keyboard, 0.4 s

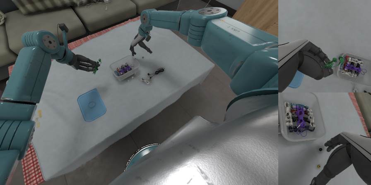R 8 504 541, 30 95 -8, -92 31 24, 96, tips 14 -27 117, 20 103 125, 4 91 125. L -223 412 352, 77 60 22, 63 -76 -14, 12, tips 15 -31 124, 22 -59 125, 5 -56 125. Camera 566, 0 90 44, 100 0 0

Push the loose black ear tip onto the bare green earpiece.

R> x24 thumb 1 11 5 index -2 0 0 middle 2 -29 -41 L> x12
